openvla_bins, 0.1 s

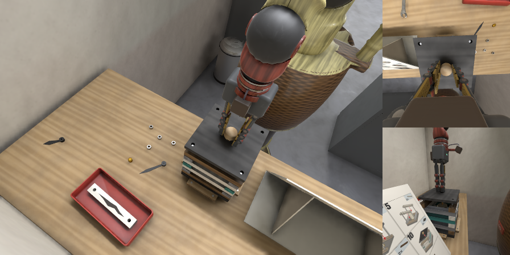R 102 12 568, -8 54 84, -85 -48 22, 32. Base. Camera 695, 8 -55 -83

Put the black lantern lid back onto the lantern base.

128 130 132 128 128 128 0 128 128 128
